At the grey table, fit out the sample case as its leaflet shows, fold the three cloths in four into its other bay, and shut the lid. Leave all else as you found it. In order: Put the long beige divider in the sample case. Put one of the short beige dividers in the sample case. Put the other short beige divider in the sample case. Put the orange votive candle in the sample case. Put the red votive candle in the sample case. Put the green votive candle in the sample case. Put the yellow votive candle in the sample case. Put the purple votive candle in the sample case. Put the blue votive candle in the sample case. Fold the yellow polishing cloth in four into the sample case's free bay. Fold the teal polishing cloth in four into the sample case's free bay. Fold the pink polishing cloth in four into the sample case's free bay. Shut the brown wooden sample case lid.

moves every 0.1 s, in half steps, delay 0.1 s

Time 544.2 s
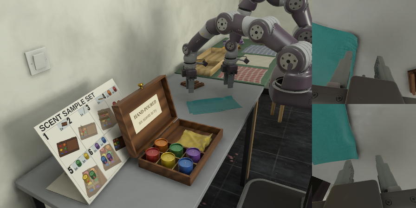C526 R592648588499600499481501598044e618526577 L536647577499600501488499599044e573550533

R491498496500472500500 L512498472500528500497
R489500496500466500500 L515498467500532500500
R486500497500464500500 L515498467500536500497
R486498497500464500500 L516498465498536500500
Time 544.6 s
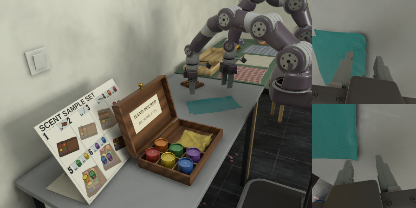C526 R589648587499600499460501591044e617526577 L538647571499600501509499600040e574546530

R489498496500464500500 L515498467498536500500
R489498496500464500500 L515498467500536502500
R488498497502464500500 L516498465500536502497
R488498497502466500500 L516498465500534500500
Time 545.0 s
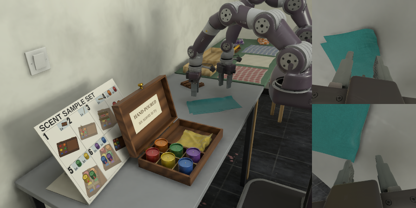C526 R586648587500600498437501578044e616527576 L542647564499600501535499594037e575541527

R489498496500466500500 L516498465500534500500
R485500495500464502500 L519500467500536500500
R483502492500464502500 L523502468498536500500
R482502490500464500500 L529504469498536500500
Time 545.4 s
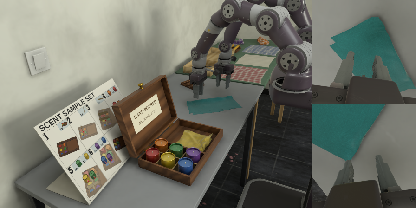C526 R583648586500600498419501559044e615528576 L545648557499600501558499581037e576537524

R478504487500464500500 L533508470500536500500
R476506487500466500500 L535508473500536500500
R474506486500466500500 L535508473500534500500
R476506487500464500500 L535506471500534500500
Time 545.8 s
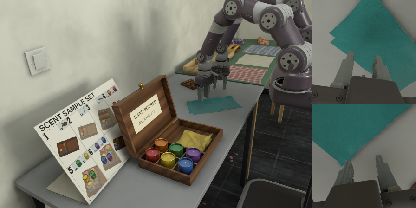C526 R578650583501600498406501533044e611531574 L553650551500600501579499561037e579533522

R476506487500464502500 L535508471500536500500
R474506486500464502500 L535508473498536500500
R476506487500466500500 L537508473498534500500
R474508486502468500500 L536512475500532500500
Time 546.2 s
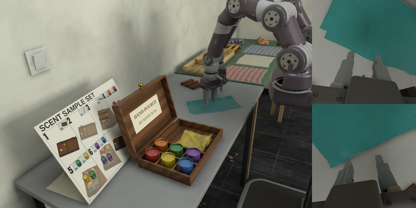C526 R572651581501600498400501507044e608534572 L560651545500600501592499538037e581532521

R475512484502470502500 L535520479500530500500
R478520481500474502500 L534530487500526500500
R479524481500480500500 L531534497500520500500
R483520484500486500500 L525530499500514500500
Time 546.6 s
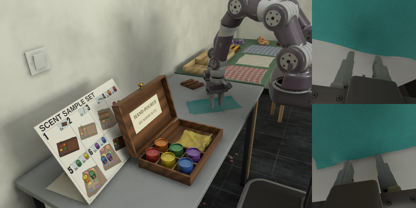C526 R568655577501600499401501490044e605538570 L566656542500600501598499521037e582533522

R486514489500492502500 L518522500500510500500
R493506492500496502500 L511512498
hold
L502498500
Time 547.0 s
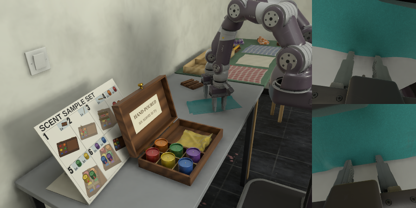C526 R565658575501600499401501484044e602541569 L569661542501600501599499516037e583537524

hold
R502500500
R502508498 L500506502
R500516498 L501512506
R500520498 L501514504
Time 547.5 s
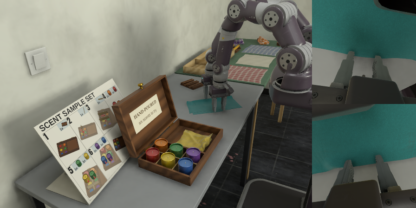C526 R565659575501600499401501484044e602542569 L569662543501600501599499516037e583537525

R500520500 L502510502
R502518502 L500508500
R501514504 L502506498500500500497
R501510504 L502506498500500500496
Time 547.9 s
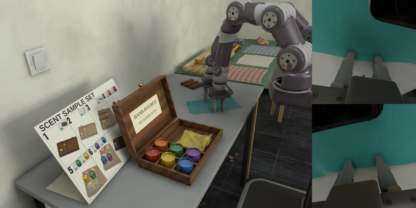C526 R565663576501600499401501484044e601546570 L569663543500600501599500516037e582540526

R502508502 L502506498500500500508
L503506497500500500503
hold
R502504500500500500492
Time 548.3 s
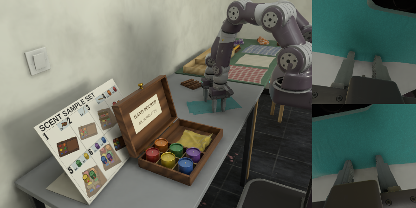C526 R565664576501600499401501484044e600547570 L569663543500600501599500516036e582540526

hold
hold
hold
R502504498500500500493 L502506498498500498490
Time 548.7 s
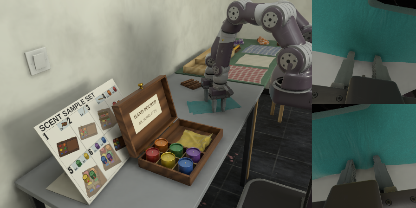C526 R565664576501600499401500484036e600547570 L569663543500600501599500516036e582540526

L502506498498500500490
L503506497500500500490
hold
hold
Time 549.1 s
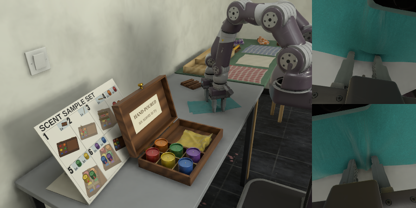C526 R565664576501600499401500484029e600547570 L569663543500600501599500516029e582540526

hold
R502504498500500500490 L502506498498500500494
R502504498500500500490
hold
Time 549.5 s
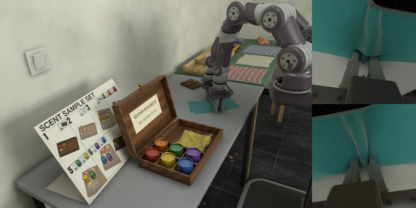C526 R565664576501600499401500484020e600547570 L569663544500600501599500516021e582540526

R502504498500500500503
R502504498500500500493 L503506497500500498492
hold
hold
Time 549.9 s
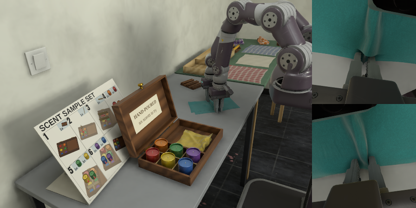C526 R565664576501600499401500484020e600547570 L569663544500600501599499516013e582540526

R502504498500500500504
hold
hold
R502504498500500500493 L503506497500500500495
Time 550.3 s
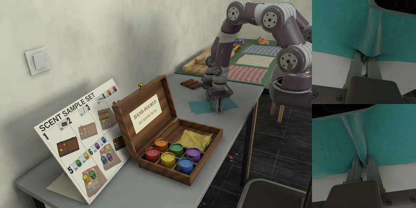C526 R565664576501600499401500484014e600547570 L569663544500600501599500516013e582540526

R502504498500500500493
hold
R504504499500500498503 L503506497498500500503
R504504499500500498495 L503506497498500500495
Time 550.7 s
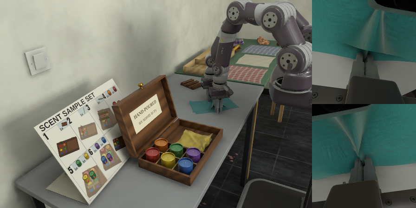C526 R565664576501600499401501484007e600547570 L569663543500600501599500516008e582540526

hold
hold
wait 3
R502494498 L503494497
R502480498500502500500 L502480498
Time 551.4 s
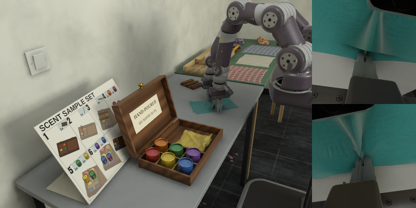C526 R565664576501600499401501484003e600547570 L569663544500600501599500516002e582540526

R500460500 L502458500500502500500
R500446500500502500500 L502444500
R502440498500504500500 L500438498500504500500
R500438498500504500500 L498438498
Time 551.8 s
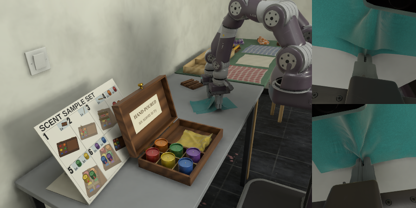C526 R565655576501600499401501486003e604539569 L569655544500600501599500515002e585531522

R501440496500504500500 L494438499500506498500
R499440496500506500500 L494438499498506498500
R501440496500506498500 L493438496498506500500
R501438496500506498500 L493438494500506500500
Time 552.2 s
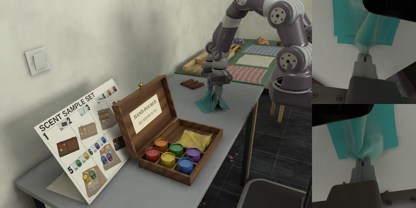C526 R564643576500600499401500490003e608530568 L567642543501600501599499511002e589522516

R501438496500508500500 L491438494500508500500
R500440492498510500500 L489440494500510500500
R497444485498514500500 L482444488500514500500
R496450481500518500500 L475450482500518500500
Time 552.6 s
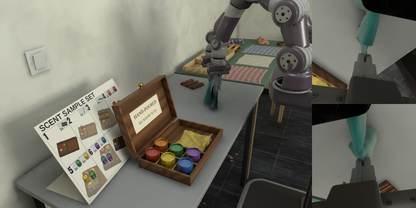C526 R564632575501600499400501495003e612524567 L565630542501600501600499505002e591516511

R493458474500524500500 L468458477498524500500
R494466470500526500500 L465466474498526502500
R492470470500526500500 L463470474500526502500
R491474467500526500500 L463474474500526502500
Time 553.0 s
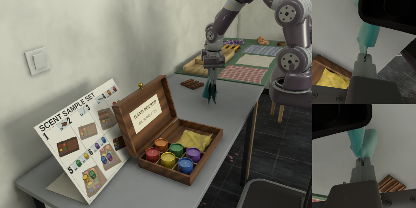C526 R562622569500600499401500513003e616519562 L558621537501600501599499487002e591511504

R489478465498526500500 L459476471500526502500
R486482462498526500500 L457482470500526502500
R482486459500526500500 L454486468500528500500
R481490455500526500500 L452490467500528500500
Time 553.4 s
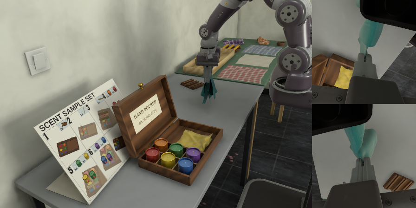C526 R560618563501600498404501529003e616519560 L550617532501600501596500471002e589510501

R481492457500526502500 L456492468500524502500
R484494462498522502500 L461494471500522502500
R486494470498516500500 L470496477498518502500
R492496480500512500500 L479496483498512502500
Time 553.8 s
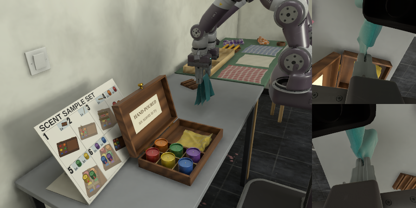C526 R556616554500600499411501546003e614520555 L541615525501600501589499454002e584511498

R496498489 L490498492500506502500
R501498496500502502500
hold
hold
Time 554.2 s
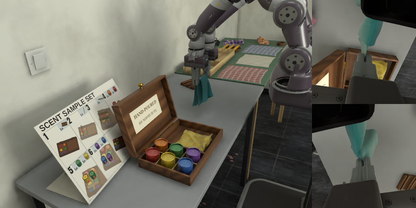C526 R554616551500600499414501551003e613521554 L537615523501600500586500449002e583511497

hold
hold
hold
hold
